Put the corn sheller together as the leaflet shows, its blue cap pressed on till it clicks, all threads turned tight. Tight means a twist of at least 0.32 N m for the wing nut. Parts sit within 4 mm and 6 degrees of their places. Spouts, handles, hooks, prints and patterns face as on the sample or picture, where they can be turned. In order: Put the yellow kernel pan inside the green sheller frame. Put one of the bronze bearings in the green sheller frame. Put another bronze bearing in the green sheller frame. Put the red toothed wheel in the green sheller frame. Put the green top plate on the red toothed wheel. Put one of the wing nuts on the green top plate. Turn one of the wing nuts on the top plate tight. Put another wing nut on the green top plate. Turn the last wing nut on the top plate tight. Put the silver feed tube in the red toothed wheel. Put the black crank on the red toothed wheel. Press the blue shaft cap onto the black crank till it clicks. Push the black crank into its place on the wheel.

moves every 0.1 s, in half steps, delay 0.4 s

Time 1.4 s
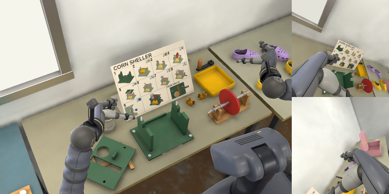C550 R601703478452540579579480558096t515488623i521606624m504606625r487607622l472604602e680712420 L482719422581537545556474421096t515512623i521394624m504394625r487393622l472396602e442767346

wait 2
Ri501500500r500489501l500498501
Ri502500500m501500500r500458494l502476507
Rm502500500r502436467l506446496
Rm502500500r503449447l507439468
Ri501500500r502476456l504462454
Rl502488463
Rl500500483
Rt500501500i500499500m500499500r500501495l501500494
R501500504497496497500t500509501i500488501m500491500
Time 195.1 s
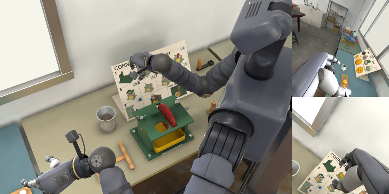C550 R493736487488597523444474579028t515517624i515576626m506543574r490540566l478539560e564753479 L423715360431553549558500581051t515498625i515407625m506456574r490460566l478461560e514719297

R549484589505494488500
R551488589505496488500
R554494588505496486500
R556498585502496485500e553486549 L501502504t500502500i500499500
R558500585501498485500e554486544 L505510511500504500500
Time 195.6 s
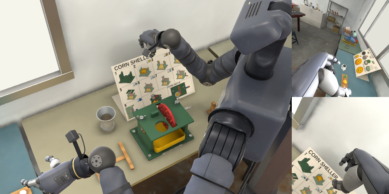C550 R504729512495596528437475574028t515517624i515576626m506543574r490540566l478539560e570750494 L423715360431553549558500581051t515498625i515407625m506456574r490460566l478461560e514719297

R562504584501500485500e556488536 L508522525500508500500
R563510581501502485500e559490529 L514538542500512500500
R564514577499502488500 L521550559500518500500
R568518574499504488500 L523560569500524500500
R570522574499504488500 L524564572500526500500e512532516
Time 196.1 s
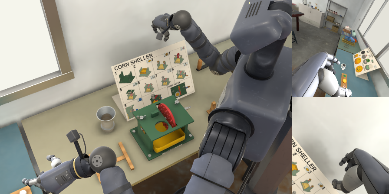C550 R520728537507595530432482571028t515517624i515576626m506543574r490540566l478539560e584747507 L423716362432553551560500580053t515500625i515407625m506456574r490460566l478461560e514719297

R569528572499506488500 L524566572500526500500e510528516
R570534567499508488500 L524566574500528500500e511528518
R571538563500508490500 L524566572500528500500e509528520
R572544557498508490500 L524566572500528500500e507528521
R573552552498510492500 L524566572500530500500e504526524
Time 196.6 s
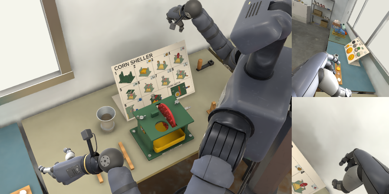C550 R541734560520594528433492574028t515517624i515576626m506543574r490540566l478539560e603744513 L430734382445553564576500565054t515500624i515407625m506456574r490460566l478461560e517729302

R572558548501510494500 L522566573502530500500e502524524
R568564543502510493500 L522566573502530500500
R565568538501508496500 L522566573500530500500
R563574530501508496500 L524566572500530500500
R560580525501508498500 L522566573500530500500
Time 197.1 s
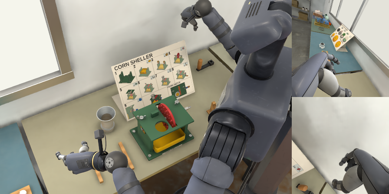C550 R559745574529592525438499579028t515517624i515576626m506543574r490540566l478539560e615745510 L437750401463553576590500544054t515500624i515407625m506456574r490460566l478461560e519735307

R556586519 L522566573500530500500e478514536
R551588514502502500500 L522564573500528500500e475512539
R546590509 L522564575500526500500e475512547
R542594504 L523564577500526500500
R537598499 L523564577500524500500
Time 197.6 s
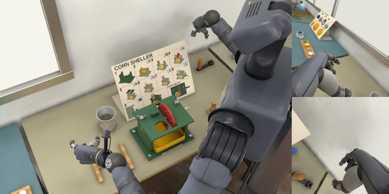C550 R577765583534591523445500583028t515517624i515576626m506543574r490540566l478539560e626748500 L444769422486553584599500517054t515500624i515407625m506456574r490460566l478461560e517742316

R532596496 L521560575500522500500
R525590494 L520554571500518500500
R519576493 L517546560498514500500
R513552495 L512532540498510499500
R507528496 L507518521500506500500
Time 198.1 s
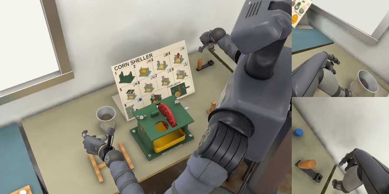C550 R589792584535591523445500584028t515517624i515576626m506543574r490540566l478539560e631750489 L451787444507552585600500492054t515500624i515407625m506456574r490460566l478461560e510746330

R501510498 L504506507500502500500
hold
R500498500
hold
L499502504
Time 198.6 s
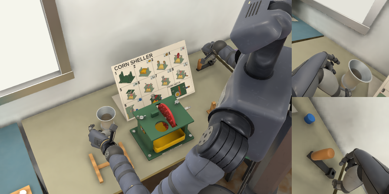C550 R593807583535591523445500583028t515517624i515576626m506543574r490540566l478539560e631752484 L455796456516553584598500481054t515500624i515407625m506456574r490460566l478461560e506747343

L501508514
L502512526
L505514536
L506514542
L508514539
L506512533t500494500i500508500
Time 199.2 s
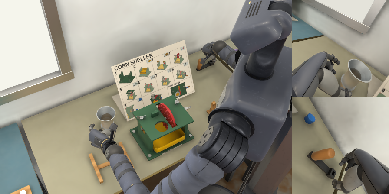C550 R593807583535591523445500583028t515517624i515576626m506543574r490540566l478539560e631752484 L455797458516553583598500481054t515500624i515407625m506456574r490460566l478461560e507748347

L505510528t500489500i500513500
L505506519t500489500i500513500
L502504508t500489500i500511500
Lt500491500i500505500
Lt500499500
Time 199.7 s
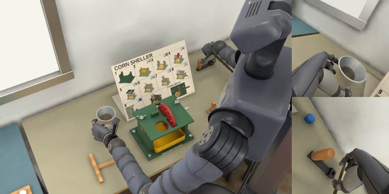C550 R593807583535591523445500583028t515517624i515576626m506543574r490540566l478539560e631752484 L456801468516553583598500481049t515497625i515411625m506456574r490460566l478461560e509751358

Lt501491499i502511499m500500497r500500497l501499498
L500500500t501483498i502520497
Lt501481497i502520496m500500497r500500497l501500497
L500496500t501477496i502523495m500500497r500500497l500500498
L500488500m500500497r500500497l500500498
L500474500m500500497r500500497l500500498
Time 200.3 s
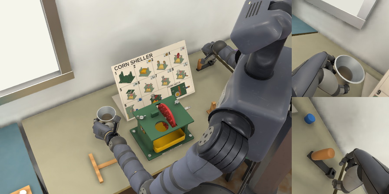C550 R593807583535591523445500583028t515517624i515576626m506543574r490540566l478539560e631752484 L457801470516553583598500481034t515488625i515421625m506456574r490460566l479461559e509751359

L500460500t502477496m500500497r500500497l501499498
L502456500e485490481
L502464500m500500497r500499497l500499498e486492485
L500478502e490494492
L500490500m500500497l500500498e495498497
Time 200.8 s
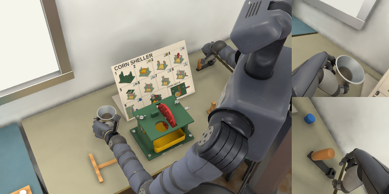C550 R593807583535591523445500583028t515517624i515576626m506543574r490540566l478539560e631752484 L457799470516553583598500482033t514487624i515423625m506456569r490460561l479460555e509750358

Le500500498
Lt503477496m500499498r499499499l500499498
hold
L500494500
L502482500r500498499
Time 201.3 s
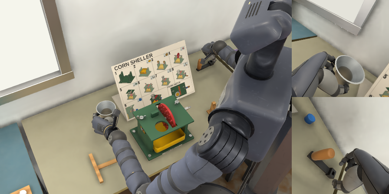C550 R593807583535591523445500583028t515517624i515576626m506543574r490540566l478539560e631753484 L457791470516553583598500482033t514487624i515423625m506456565r490459557l479459553e506749354

L504464499
L507438496e482486478
L513418495e478480470
L521406493e478478470
L530402488500500500500e480480470
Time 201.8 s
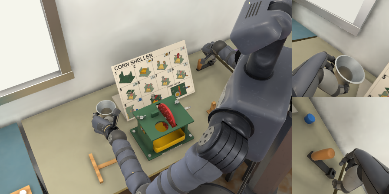C550 R593807583535591523445500583028t515517624i515576626m506543574r490540566l478539560e631753484 L457789470516553583598500482033t515487624i515423625m506455563r490458556l478458551e505748353

L537404485e482482469
L547410482500504500500
L556416478500510500500
L568428475500512500500
L577440471500516500500
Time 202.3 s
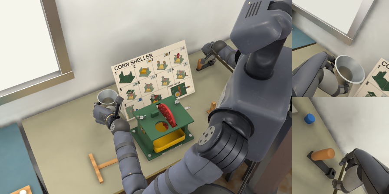C550 R593807583535591523445500583028t515517624i515576626m506543574r490540566l478539560e631753484 L463765468515553583598500482033t515487624i515423625m506455563r490457556l478458551e500743344

L583454467502518500500e496480460
L588468466502520500500e502482458
L592484465500522500500e508490459
L594500465500522500500e517494459
L593518467500520500500e525500459
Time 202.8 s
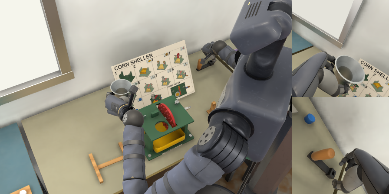C550 R593807583535591523445500583028t515517624i515576626m506543574r490540566l478539560e631753484 L479747462522554582597500474033t515487624i515423625m506455563r490457556l478458551e498739337

L587534468502520500500e531504459
L575552471501516498500e538508462
L556564478500510498500
L537564485
L521548493
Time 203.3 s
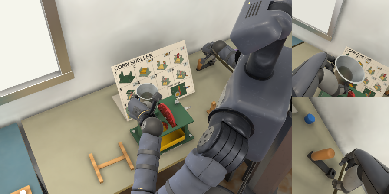C550 R593807583535591523445500583028t515517624i515576626m506543574r490540566l478539560e631753484 L505744452537553576590500456033t515487624i515423625m506455563r490457556l478458551e502737326

L510528498
L502512500
hold
hold
hold
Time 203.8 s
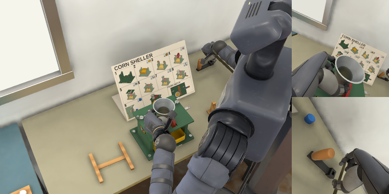C550 R593807583535591523445500583028t515517624i515576626m506543574r490540566l478539560e631753484 L519760447543553573586500449033t515487624i515423625m506455563r490457556l478458551e513741319

L498506499502500500500
L496512499504500499500
L496518501506500499500
L496522501
L498526500
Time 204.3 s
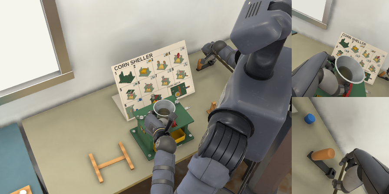C550 R593807583535591523445500583028t515517624i515576626m506543574r490540566l478539560e631753484 L519761447543553573586500449033t515487624i515423625m506455563r490457556l478458551e513741319

L500528500
L500524500
L500518500
L500508500
hold
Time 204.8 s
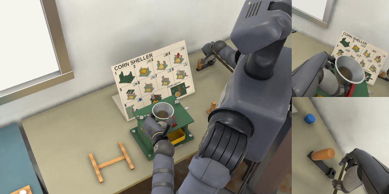C550 R593807583535591523445500583028t515517624i515576626m506543574r490540566l478539560e631753484 L518766447544550575586501449033t515487624i515423625m506455563r490457556l478458551e516742318

Lt500477496
hold
Lt500483498i502517497
Lt500494500i500506500
Lt500501500i500499500
Lt500502500i500498500
L500502500t500503500i500497500
Lt500504500i500496500
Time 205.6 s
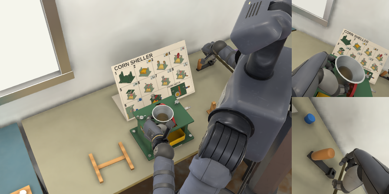C550 R593807583535591523445500583028t515517624i515576626m506543574r490540566l478539560e631753484 L518770447544550575586501449035t516488625i515422626m506455563r490457556l478458551e518744318

Lt500511500i500487500m500501505r500502504l500502504
Li500487500m500501506r500501504l500501503
Lt499506500m500500506r500502507l501502506
Lm500500506l501501503
Lm500500505r500500504l500500502
Lm500501504r500500502l500500502
Lr500500502l501501502
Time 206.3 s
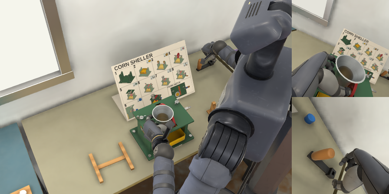C550 R593807583535591523445500583028t515517624i515576626m506543574r490540566l478539560e631753484 L518770447544550575586501449052t515500625i515408626m506456567r490458559l478460554e518744318

Lm500500501l501501503
Lr500500502
R500502500 L500500498
R502512501 L496498491
R507522502500500498500 L489496482
R509528504 L483494471
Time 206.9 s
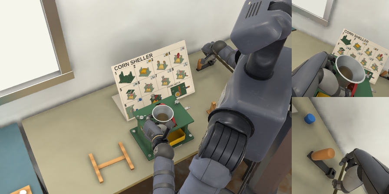C550 R593807583535591523445500583028t515517624i515576626m506543574r490540566l478539560e631753484 L518770447544550575586501449053t514500625i515406626m506457574r490459565l479461559e518744318

R507532504t500505500i500494499 L478492462
R505530503t500512500i500486499 L475492457
R505524503t500512500 L475490457
R502512501t500511500i501490500 L475484457e487454462
R502504500t500502500i500498500 L475476457e485450463
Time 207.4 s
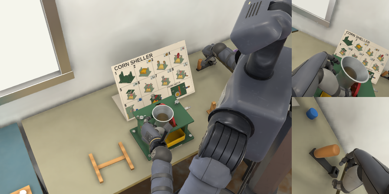C550 R594812584535591523445500583027t515517624i515576626m506543574r490540566l478539560e630753485 L515769442543551575586501449053t514500625i515406626m506456574r490459566l479461560e517741315

Rt501507498i502491497m500500499r500500499l501500499 L475468459e485446463
Rt502517494i503481493m500500497r500500497l501500497 L476468461e488446466
Rt503526490i505474489 L483474471e491458473
Rm500500497r500500497 L489484482e494472483
Rt503526490i504474489m500500497r500500497l501500497 L496492491e498486492
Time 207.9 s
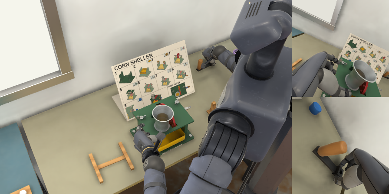C550 R595816585535591523445500583012t515527624i515564625m506543574r490540566l479539560e628753485 L508764429543550575586501449053t514500625i515406626m506456574r490459566l479461560e513726302

Rt503526491m500500497 Le500496498
R500502500m500500497r500500497
Rm500500497r500500497l500500498
R500502498
R500494498t506526491m500500497r500501498l500501498
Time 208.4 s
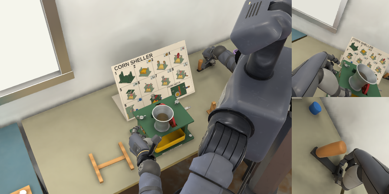C550 R595816585535591523445500583009t515529624i519563625m507543570r490540561l479539556e628753485 L505760424544550575586501449053t514500625i515406626m506456574r490459566l479461560e512719298

R500482500
R500464502
R500450500t508526490i499473488m500501498r499501499l500501499
R500446498
R498446500
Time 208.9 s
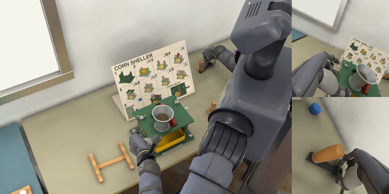C550 R595815584535591523445500584009t514529624i522562625m507543565r491540558l479540553e629753485 L505760424544550575586501449053t514500625i515406626m506456574r490459566l479461560e511719298

R498446500t505526490i504475489m500501499r500501499l500501499
R500446500t500526491i505475490
R500448500
R500448500i501473488r500501499
R500448500i505474489
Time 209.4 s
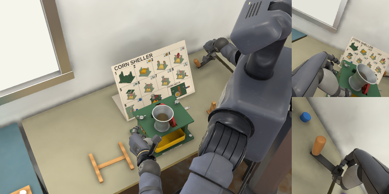C550 R595800584536591523445500583010t521529624i517563625m507545563r490542557l479541551e634751486 L505760424544550575586501449053t514500625i515406626m506456574r490459566l479461560e511719298

R498448500
R498458500
R500470498t499525490
R500484498
R500494500
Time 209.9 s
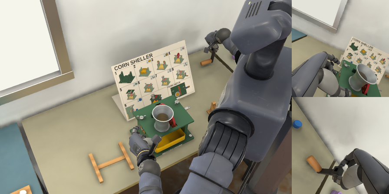C550 R595788585536591523445500583010t520529624i515563625m507545562r490543556l478542551e636749488 L505760424544550575586501449053t514500625i515406626m506456574r490459566l479461560e511719298

hold
hold
R497486497500498500500t498523492i504476490
R494470493500494500500t497519494i503479492
R491446488500486500500t497517495i503481494
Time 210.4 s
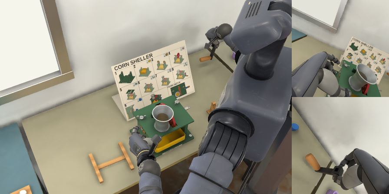C550 R595783584536591523445500583010t519529624i515563625m507545562r490543556l478542551e637748489 L505760424544550575586501449053t514500625i515406626m506456574r490459566l479461560e512719298

R487430481501478498500t497515495i503483494
R482432476503470497500t499514496i503484495
R476442471501466498500i503485495
R476454469501464498500t500513497i502486496
R478464468502464500500t500513497
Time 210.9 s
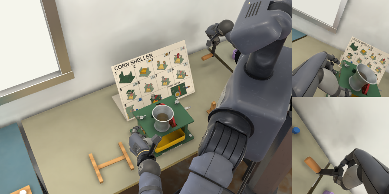C550 R593774583534590526439500579011t517528624i515563625m507545562r490543556l478542551e640746490 L505760424544550575586501449053t514500625i515406626m506456574r490459566l479461560e512719298

R480470468504464499500i501487496
R479474466504464499500
R479480466503464497500
R479482466504464499500t500512497i502488496
R481486465502462500500
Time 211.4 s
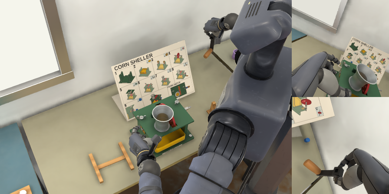C550 R587761575526589539416500555012t515527624i515563625m507545562r490543556l478542551e649739491 L505760424544550575586501449053t514500625i515406626m506456574r490459566l479461560e512719298

R483488465502462500500
R483488465504464499500
R483492463504464501500
R483494463504464501500
R483496463504464501500
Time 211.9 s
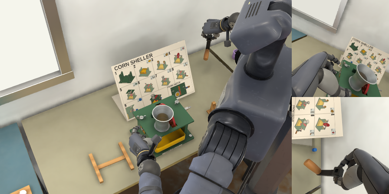C550 R581756566511587549402500522012t515527624i515563625m507545562r490543556l478542551e657732490 L505760424544550575586501449053t514500625i515406626m506456574r490459566l479461560e511719298

R485496463504464501500
R487498462502462500500e505496495
R486500460502462501500e495514487
R484502461502464501500e498510490
R486502458504464501500
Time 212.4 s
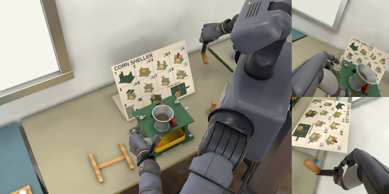C550 R575755556493584554401500487012t515527624i515563625m507545562r490543556l478542551e663725488 L505760424544550575586501449053t514500625i515406626m506456574r490459566l479461560e512719298

R488504458504462501500
R488506458502462501500 L500498500
R488506460503464503500
R488506460503464503500
R490508457502462501500
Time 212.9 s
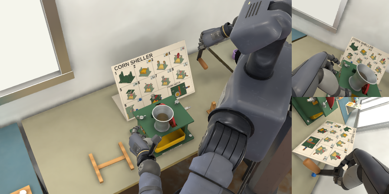C550 R571755545474582551411500454012t515527624i515563625m507545562r490543556l478542551e663726486 L505760424544550575586501449053t514500625i515406626m506456574r490459566l479461560e512719298

R491508455502462501500
R491508455503464503500
R491510455501464504500
R491510455501464504500
R492512452501462504500
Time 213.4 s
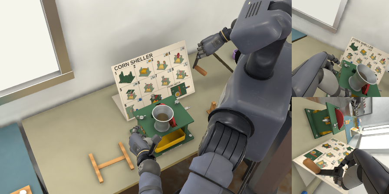C550 R567757533455580541433501426012t515527624i515563625m507545562r490543556l478542551e664724486 L505759424544550575586501449053t514500625i515406626m506456574r490459566l479461560e511719298

R492512452501462504500
R494512452501464504500
R494514452501464504500
R496516451501464504500
R496516451501462504500e492494525
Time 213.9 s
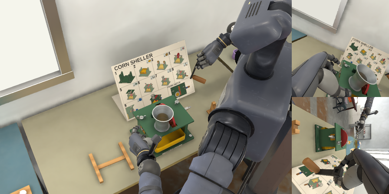C550 R564761520441577523463500407012t515527624i515563625m507545562r490543556l478542551e663725488 L505759424544550575586501449053t514500625i515406626m506456574r490459566l479461560e511719298

R496518451499462504500
R499522453499464502500
R501524452499464502500
R501528452499464504500
R501534452499464504500
